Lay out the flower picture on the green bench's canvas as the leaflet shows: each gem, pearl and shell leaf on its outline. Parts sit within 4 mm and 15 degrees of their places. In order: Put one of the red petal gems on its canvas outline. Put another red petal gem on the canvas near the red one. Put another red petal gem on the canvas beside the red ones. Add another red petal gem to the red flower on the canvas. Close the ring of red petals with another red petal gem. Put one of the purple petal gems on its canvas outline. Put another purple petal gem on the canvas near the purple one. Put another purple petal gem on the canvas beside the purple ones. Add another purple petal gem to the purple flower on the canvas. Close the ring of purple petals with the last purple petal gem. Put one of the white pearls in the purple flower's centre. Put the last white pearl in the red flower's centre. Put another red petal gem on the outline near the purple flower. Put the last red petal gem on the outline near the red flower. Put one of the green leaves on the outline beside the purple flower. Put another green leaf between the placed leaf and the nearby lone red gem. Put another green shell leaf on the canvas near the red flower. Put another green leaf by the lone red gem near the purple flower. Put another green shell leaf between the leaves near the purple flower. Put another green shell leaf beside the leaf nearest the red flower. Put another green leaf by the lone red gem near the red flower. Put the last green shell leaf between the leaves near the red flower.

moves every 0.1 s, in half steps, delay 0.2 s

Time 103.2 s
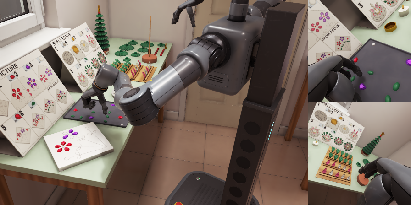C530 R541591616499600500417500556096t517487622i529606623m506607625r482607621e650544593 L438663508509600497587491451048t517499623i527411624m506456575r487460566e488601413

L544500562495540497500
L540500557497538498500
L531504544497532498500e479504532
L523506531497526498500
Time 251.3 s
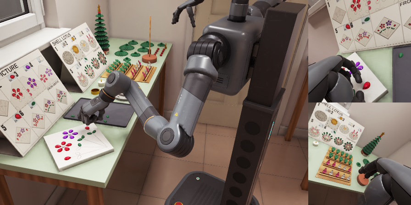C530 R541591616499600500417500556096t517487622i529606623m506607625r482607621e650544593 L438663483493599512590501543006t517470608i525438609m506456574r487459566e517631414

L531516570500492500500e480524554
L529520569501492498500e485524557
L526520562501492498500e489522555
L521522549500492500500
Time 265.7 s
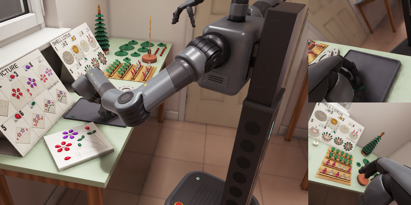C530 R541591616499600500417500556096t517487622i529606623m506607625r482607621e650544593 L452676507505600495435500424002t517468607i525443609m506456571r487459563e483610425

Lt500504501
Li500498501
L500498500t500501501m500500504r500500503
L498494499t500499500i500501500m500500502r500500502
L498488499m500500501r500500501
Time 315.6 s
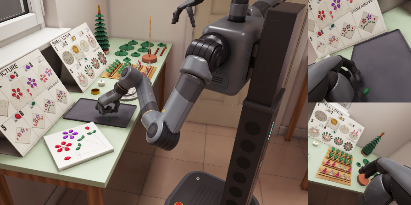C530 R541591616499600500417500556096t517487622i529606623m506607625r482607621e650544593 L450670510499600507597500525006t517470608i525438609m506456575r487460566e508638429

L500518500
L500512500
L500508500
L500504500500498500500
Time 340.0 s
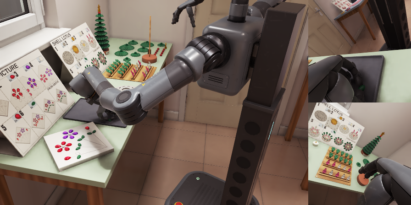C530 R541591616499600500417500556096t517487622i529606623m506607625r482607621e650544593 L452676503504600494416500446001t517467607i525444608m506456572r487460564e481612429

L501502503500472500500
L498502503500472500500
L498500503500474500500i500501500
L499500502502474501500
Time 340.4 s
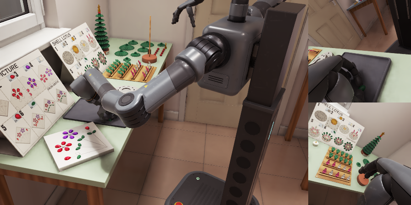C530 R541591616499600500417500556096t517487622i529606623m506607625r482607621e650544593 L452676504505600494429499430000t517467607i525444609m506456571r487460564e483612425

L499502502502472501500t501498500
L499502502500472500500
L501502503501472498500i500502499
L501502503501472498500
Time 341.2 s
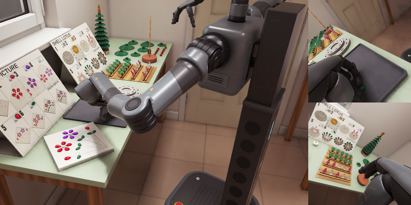C530 R541591616499600500417500556096t517487622i529606623m506607625r482607621e650544593 L451676505507600497463500407000t517467607i525445609m506456571r487460564e489611417

L498502503500472500500e509486482
L498502503500472500500
L501502503500472500500
L501502503500474500500
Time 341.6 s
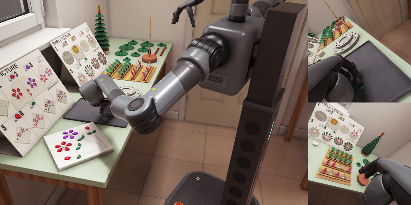C530 R541591616499600500417500556096t517487622i529606623m506607625r482607621e650544593 L451676506507600498483500401000t517467607i525445609m506456571r487460564e491609414

L500502500500480500500
L500502500500486500500
hold
hold
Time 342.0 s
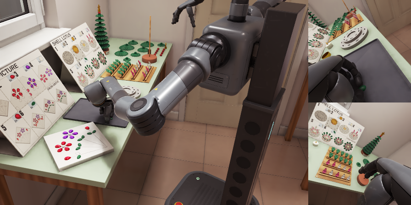C530 R541591616499600500417500556096t517487622i529606623m506607625r482607621e650544593 L451676506507600500500500400000t517467607i525445609m506456571r487460564e494608411

hold
Lt500499500i500501500
Lt499500500i500501500
Lt500501500i500499500
Lt500502500i500498500
Lt500503500i500497500
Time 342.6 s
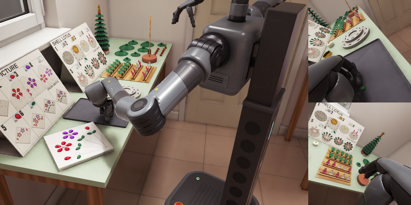C530 R541591616499600500417500556096t517487622i529606623m506607625r482607621e650544593 L451676506507600500502500400001t517467607i525445609m506456571r487460564e494607410

Lt500504500i500496500
Lt500506501i500496500
Li500496500
Lt500504501
Lt500503501i500499500
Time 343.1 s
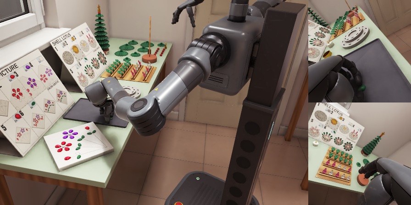C530 R541591616499600500417500556096t517487622i529606623m506607625r482607621e650544593 L451676506507600500502500400006t517471607i525440608m506456571r487460564e494608410

L500500500i500501500
L500496500t500502500i500501500
L500488500
L500480500t500499500i500498500m500500501r500500501
L501472498t500496500m500500502r500500502
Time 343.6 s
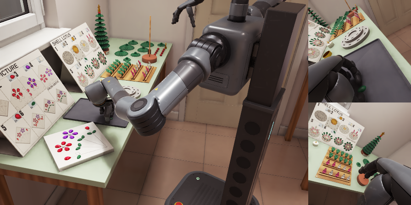C530 R541591616499600500417500556096t517487622i529606623m506607625r482607621e650544593 L451675506507600500502499400010t517474608i525439608m506456571r487460564e494607410

L501462498500496500500t500496500m500500503
L501466498501494498500t500497500r500500502
L501482498502492497500
Lm500500501
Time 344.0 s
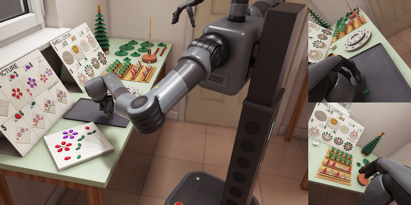C530 R541591616499600500417500556096t517487622i529606623m506607625r482607621e650544593 L451669506507600500503500400008t517472608i525438609m506456573r487460565e494604409

hold
L500500500498498499500
hold
L500500500500500500500
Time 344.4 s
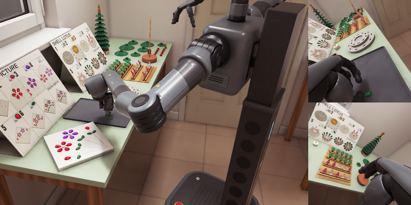C530 R541591616499600500417500556096t517487622i529606623m506607625r482607621e650544593 L451667506509600501506501400007t517470608i525438609m506456575r487460566e494603408

L500500500500500500500
L502500501501494498500
L503500499501492498500
L501500498501492498500
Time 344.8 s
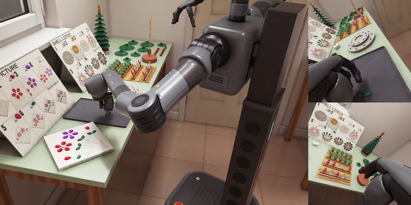C530 R541591616499600500417500556096t517487622i529606623m506607625r482607621e650544593 L451667506509600501508500400007t517470608i525438609m506456575r487460566e494603408

L501500498502492497500
L501500498500490496500
L501502498499492497500
L503506499501492498500
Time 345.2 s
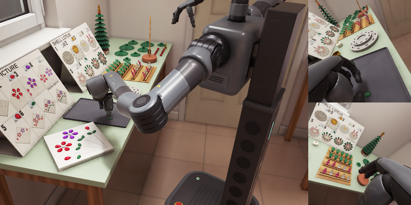C530 R541591616499600500417500556096t517487622i529606623m506607625r482607621e650544593 L452667506511599503514501401007t517470608i525438609m506456575r487460566e495603407

L503512499501492498500
L501516498501492498500
L498514499
L500508500501498498500
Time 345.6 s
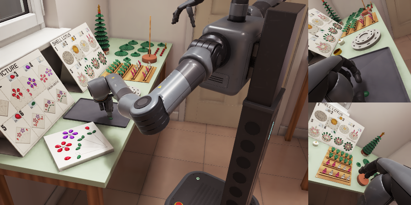C530 R541591616499600500417500556096t517487622i529606623m506607625r482607621e650544593 L452669506513599504520501402007t517470608i525438609m506456575r487460566e496603406

hold
hold
hold
L500514500500502500500
L500526500500504500500
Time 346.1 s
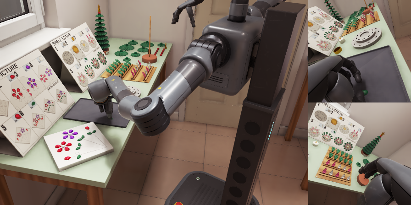C530 R541591616499600500417500556096t517487622i529606623m506607625r482607621e650544593 L452670505514599504522501402007t517470608i525438609m506456575r487460566e497604406

L502524501
L499518502
L500512500500502500500
L500508500
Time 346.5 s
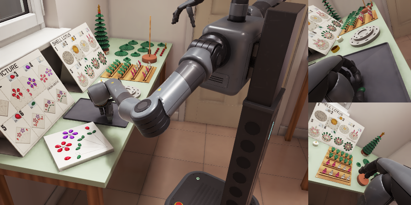C530 R541591616499600500417500556096t517487622i529606623m506607625r482607621e650544593 L452674505514599504520501402007t517470608i525438609m506456575r487460566e497607407

hold
hold
hold
Lt500496501i500504501
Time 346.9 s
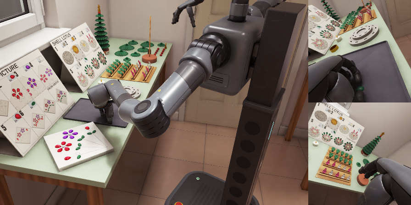C530 R541591616499600500417500556096t517487622i529606623m506607625r482607621e650544593 L452676506514599504519501402006t518470607i525438609m506456575r487460566e497608408

hold
Li500505500
Lt499497500i499506499
hold
Lt500498500i500505500
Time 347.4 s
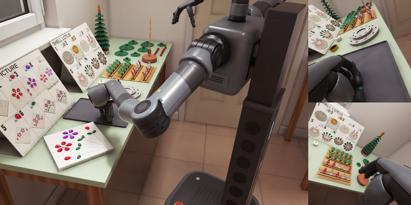C530 R541591616499600500417500556096t517487622i529606623m506607625r482607621e650544593 L452676506514599504519501402001t518467607i525442609m506456575r487460566e497607408

Lt500500499i500501499m500500499r500500499
Lm500500498r500500498
Lm500500497r500500497
Lm500500497
hold
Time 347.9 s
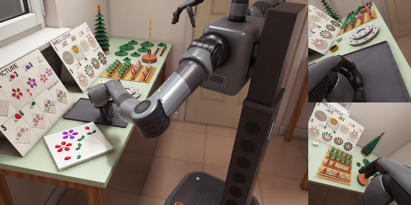C530 R541591616499600500417500556096t517487622i529606623m506607625r482607621e650544593 L452676506514599504519501402001t518467607i525444609m506456574r487460566e497608408

hold
L501514498
L501522498
L502524494
L504522491
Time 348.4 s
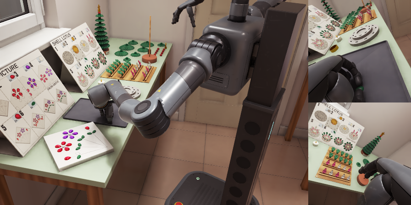C530 R541591616499600500417499556096t517487622i529606623m506607625r482607621e650544593 L452676506513599504519502402001t518468606i525444608m506456571r487460563e497608408

L505522489
L506522487
L506522487
hold
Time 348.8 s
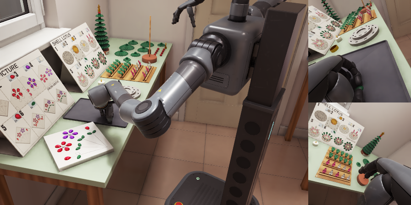C530 R541591617499600500417500556096t517487622i529606623m506607625r482607621e650544593 L452676506513599505519502402001t518467605i525443608m506456571r487460563e497608408

L507522490
hold
hold
L505518492
L505514492
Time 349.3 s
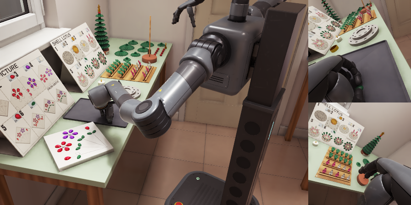C530 R541591617499600500417500556096t517487622i529606623m506607625r482607621e650544593 L453676505513599505519503402000t518466605i525443608m506456571r487460563e497607407

L504510491
L503506492
L503502495
L502498497
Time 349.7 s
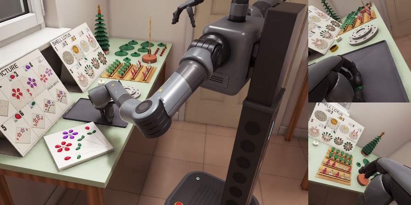C530 R541591616499600500417500556096t517487622i529606623m506607625r482607621e650544593 L453676505513599505519502402000t518466605i525443608m506456571r487460563e498607407

L502494497
L501492498i500502499m500500499r500499499
hold
hold
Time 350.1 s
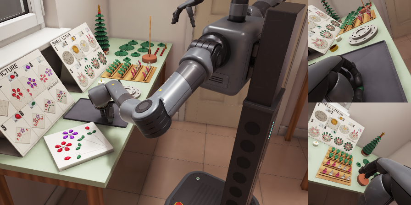C530 R541591616499600500417500556096t517487622i529606623m506607625r482607621e650544593 L453675504514599504520501402000t517467606i525444608m506456571r487460563e498606406

Lt500499500
hold
L500498500i500501500
L500496500
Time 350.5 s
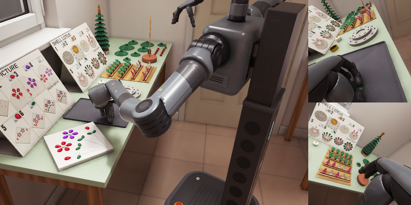C530 R541591616499600500417500556096t517487622i529606623m506607625r482607621e650544593 L453675504514599504520501402000t517467607i525445608m506456570r487459563e498606406

L500494500t500498500
L500494500i500502500
L500494500
L500494500
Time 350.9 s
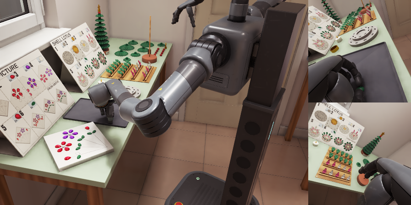C530 R541591616499600500417500556096t517487622i529606623m506607625r482607621e650544593 L453674504514599504520501402000t517467607i525445609m506456570r487459563e498605406

L500492500t501498499i500502499
Li500502499
L502496501t500498501i500502501m500500505r500501504
Lt500496501i500503501
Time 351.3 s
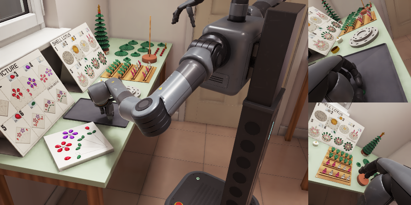C530 R541591616499600500417500556096t517487622i529606623m506607625r482607621e650544593 L453672504514599504520501402000t517465607i525447608m506456570r487459563e497605406

Lt500496501
Lt500495500
Lt500495500
Lt500499499i500502498m500500499r500500499
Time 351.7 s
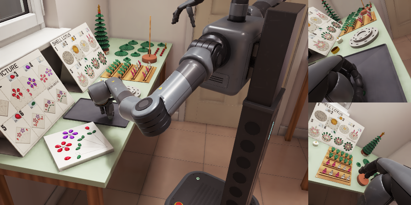C530 R541591616499600500417500556096t517487622i529606623m506607625r482607621e650544593 L453672504514599504520501402000t518462608i524449610m506456575r487460566e497604406

Lt500499499m500500497r500500498
hold
L500486500t500500499i500500499
L500468500500498500500t500504500i500494500m500500501r500500501
L500470500t500508501i501489500m500500503r500500502
